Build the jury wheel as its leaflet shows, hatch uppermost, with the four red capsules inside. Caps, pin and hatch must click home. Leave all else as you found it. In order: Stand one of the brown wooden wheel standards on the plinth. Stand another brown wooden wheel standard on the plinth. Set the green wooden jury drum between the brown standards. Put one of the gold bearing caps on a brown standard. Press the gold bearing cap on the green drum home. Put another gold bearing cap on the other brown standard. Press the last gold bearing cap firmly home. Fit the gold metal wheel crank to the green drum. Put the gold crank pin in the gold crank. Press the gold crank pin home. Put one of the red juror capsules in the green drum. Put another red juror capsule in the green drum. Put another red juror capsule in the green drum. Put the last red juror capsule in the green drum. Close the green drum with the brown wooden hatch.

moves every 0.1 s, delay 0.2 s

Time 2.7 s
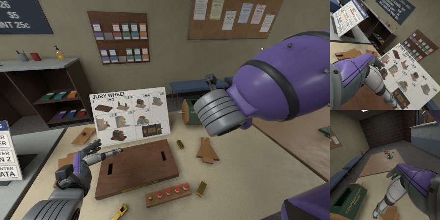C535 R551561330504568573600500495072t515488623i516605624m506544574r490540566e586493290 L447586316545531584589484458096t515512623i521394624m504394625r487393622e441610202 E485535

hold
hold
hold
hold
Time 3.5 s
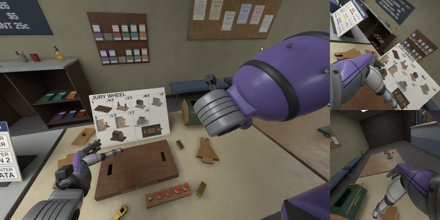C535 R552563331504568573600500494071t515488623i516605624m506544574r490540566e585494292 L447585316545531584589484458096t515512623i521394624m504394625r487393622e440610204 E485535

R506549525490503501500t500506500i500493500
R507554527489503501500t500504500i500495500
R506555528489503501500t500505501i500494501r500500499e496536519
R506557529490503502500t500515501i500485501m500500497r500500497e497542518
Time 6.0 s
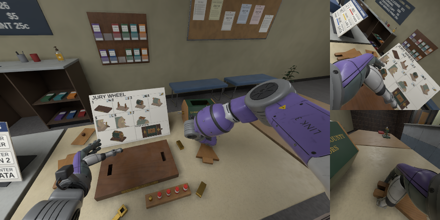C535 R559633361507591541598500482034t515512624i515577625m506544575r490540566e567537312 L447586316545531584589484458096t515512623i521394624m504394625r487393622e440610203 E485535

Rt499500500i500501500
Rt500506499i501494499m500500499r500500499
Rt500513499i501488498m500500497r500500497
Rt501518497i502482496
Rm500500497r500500497
Rt501519497i502482496m500500497r500500497
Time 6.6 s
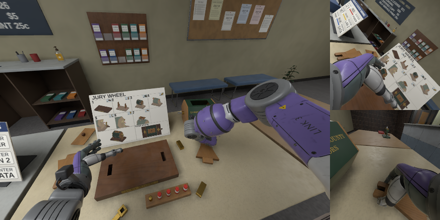C535 R559633361507591541598500482029t515515624i515573625m506544573r490540565e568537312 L447586316545531584589484458096t515512623i521394624m504394625r487393622e440610203 E485535

Rt501518497m500500497
Rm500500497r500500497
Rm500500497r500501497
R500501500e503504499
Rm500500497r500501497e506507498
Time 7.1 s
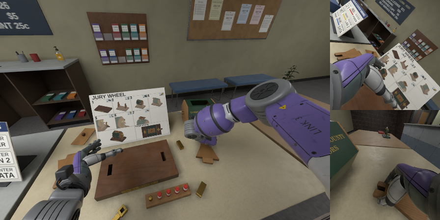C535 R559633361507591541598500482028t515516624i515573625m506544568r490540560e567537312 L447586316545531584589484458096t515512623i521394624m504394625r487393622e440610203 E485535

R501500500
Rm500500497r500501498
hold
hold
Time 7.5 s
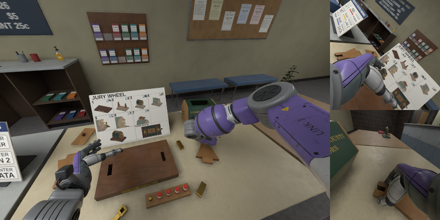C535 R559633361507591541598500482028t515516624i515573625m506544565r490542557e569538311 L447586316545531584589484458096t515512623i521394624m504394625r487393622e440610203 E485535

R499486497m500501499r500501499
R499471494500500499500
R498460488e515473495
R497456482e519473492
R495456476500500500500
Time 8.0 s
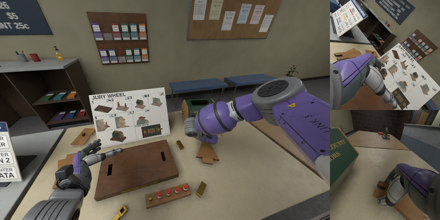C535 R559624359508591542598499482028t515516624i515573625m506545563r490543556e573531310 L447585316545531584589484458096t515512623i521394624m504394625r487393622e440610203 E485535

R495460471
R494464465
R493467464500499500500
R491467467500496500500e512482489
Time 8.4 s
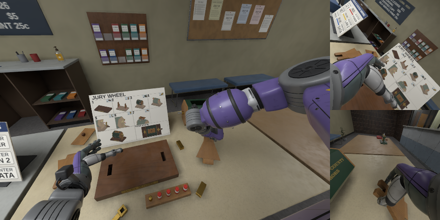C535 R557606348508590542598500482028t515516624i515573625m506545563r490543555e581520305 L447586316545531584589484458096t515512623i521394624m504394625r487393622e440610203 E485535

R489468474500491500500e512484489
R488477488501484500500e509490491
R486487501502477500500
R485493508502474500500
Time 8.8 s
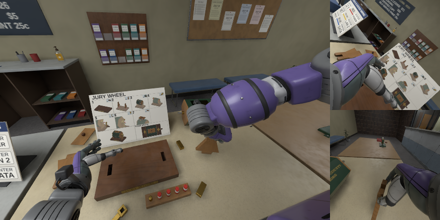C535 R553594336504590543599500489028t515516624i515573625m506545563r490543555e585514302 L447585316545531584589484458096t515512623i521394624m504394625r487393622e440610203 E485535

R485494510503474500500
R485493509503474501500
R485493509503474501500
R485493510503474501500
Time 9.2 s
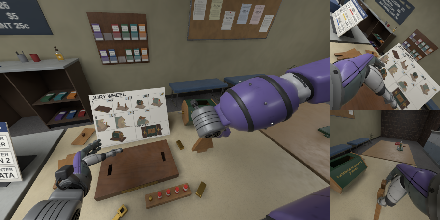C535 R546590339487588545596500529028t515516624i515573625m506545563r490543555e590511297 L447586316545531584589484458096t515512623i521394624m504394625r487393622e440610203 E485535

R485494510502474501500t503518497e519503485
R486493510502474501500e521506483
R485493510503474501500
R485493510503474501500
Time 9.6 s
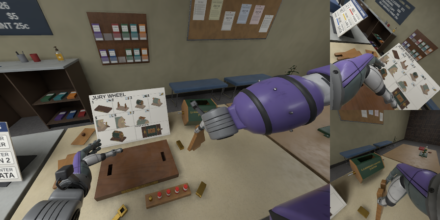C535 R539587343471587540580499559028t515516624i515573625m506545563r490543555e596510293 L447586316545531584589484458096t515512623i521394624m504394625r487393622e440610203 E485535

R485493511503474501500
R484493510503474501500
R482494507503474501500
R478494502503474501500
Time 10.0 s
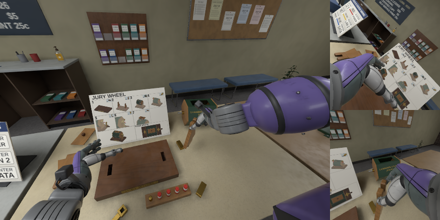C535 R531584347456585528548496588028t516516624i515573625m506545563r490543555e604512285 L447585316545531584589484458096t515512623i521394624m504394625r487393622e440610203 E485535

R473494496503474502500
R467496486502475502500
R461498478502476501500
R459499472502478501500e489503512
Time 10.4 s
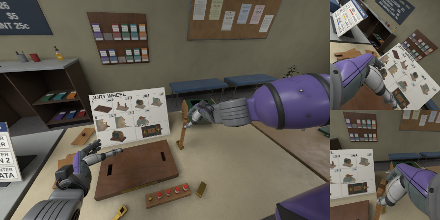C535 R520581346447584512511492599028t516516624i515573625m506545563r490543555e604511285 L447585316545531584589484458096t515512623i521394624m504394625r487393622e440610203 E485535

R460500471502481501500e490507513
R469503476501486501500t500518497e492511512
R480506484500491501500e495513509
R490508492500495501500e500515505
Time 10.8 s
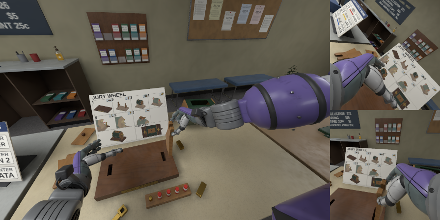C535 R505581335445583499483490598028t516515624i515573625m506545563r490543555e600512289 L447585316545531584589484458096t515512623i521394624m504394625r487393622e440610203 E485535

R496509496e501514503
R499508499e501512502
R500508500e500512502
R500508501
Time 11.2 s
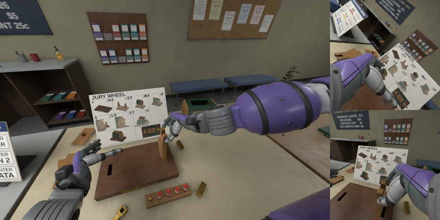C535 R499585330445583495474489596028t515516624i515573625m506545563r490543555e599518292 L447585316545531584589484458096t515512623i521394624m504394625r487393622e440610203 E485535

R500509500
hold
hold
hold
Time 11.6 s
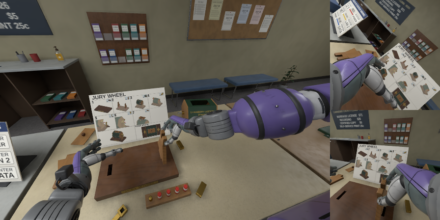C535 R499588330445583495474489596028t515516624i515573625m506545563r490543555e599522293 L447585316545531584589484458096t515512623i521394624m504394625r487393622e440610203 E485535

hold
R501500501
R502501501
R504502502
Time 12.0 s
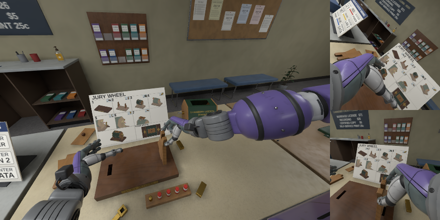C535 R499589330444583495474489596028t515516624i515573625m506545563r490543555e599522293 L447585316545531584589484458096t515512623i521394624m504394625r487393622e440610203 E485535

R505502502
R505502503
R503503502
R502504501
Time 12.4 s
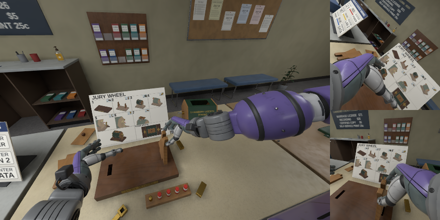C535 R500589331444583495474489596028t515516624i515573625m506545563r490543555e600522292 L447585316545531584589484458096t515512623i521394624m504394625r487393622e440610203 E485535

R502505499
R501505498
R499504500499500499500
R498502503498500498500
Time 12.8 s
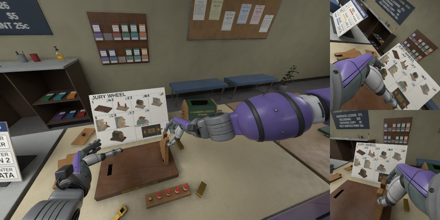C535 R502591332445583495474489596028t515516624i515573625m506545563r490543555e601523292 L447585316545531584589484458096t515512623i521394624m504394625r487393622e440610203 E485535

R498502504496500498500
R497502504496500498500
R497501505496500498500
R497501505497500498500
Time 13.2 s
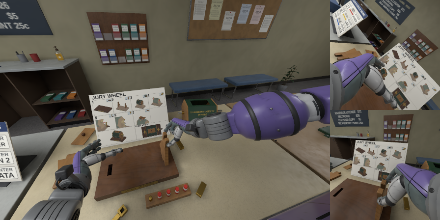C535 R501593332446584492474493596028t515516624i515573625m506545563r490543555e598522294 L447585316545531584589484458096t515512623i521394624m504394625r487393622e440610203 E485535

R497502504498500498500
R497503503498500497500
R497504502499500497500
R497504501500500498500
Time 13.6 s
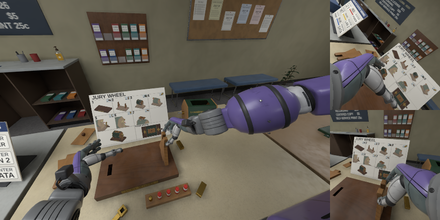C535 R500593334449585488474498597028t515516624i515573625m506545563r490543555e594518296 L447585316545531584589484458096t515512623i521394624m504394625r487393622e440610203 E485535

R498505500t503518497
R499505499501500499500
R499505500
R499505500
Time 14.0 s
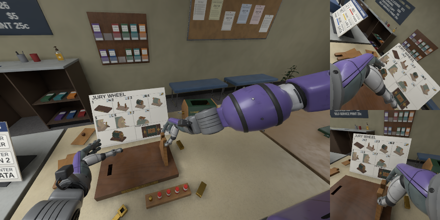C535 R499596334451586487474500597028t516516624i515573625m506545563r490543555e591518299 L447585316545531584589484458096t515512623i521394624m504394625r487393622e440610203 E485535

R500504500
hold
hold
hold
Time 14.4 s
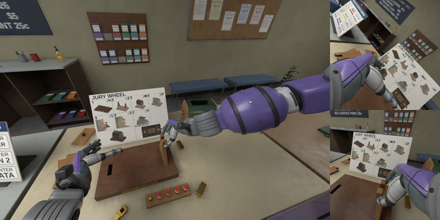C535 R498597334452587488474499597028t516515624i515573625m506545563r490543555e591519299 L447585316545531584589484458096t515512623i521394624m504394625r487393622e440610203 E485535

Lm500501500
Rt500519497 Li498500500m500515500r500508501
Li496500500m500547485r500538496
Li495500500m501555465r502563471
Lm502543453r502555450
Li498500500m502519463r503529453
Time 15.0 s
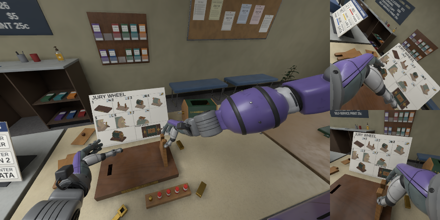C535 R498597334452587488474499597028t516515624i515573625m506545563r490543555e591519299 L447585316545531584589484458087t515512623i518395624m504426619r487417621e440610203 E485535

Lr501506471
Lr500500490
Lr500499495
R500500500
